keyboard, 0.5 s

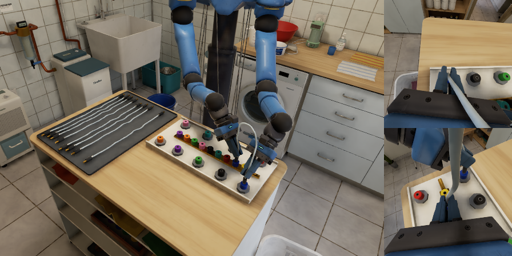R 218 731 829, 45 71 -54, -77 0 -63, 8. L 232 723 709, -53 71 -47, -67 0 74, 10. Base. Camera 820, 3 60 80, 100 -5 0

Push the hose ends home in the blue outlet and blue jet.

L> d1 f26 s2 i2 x1
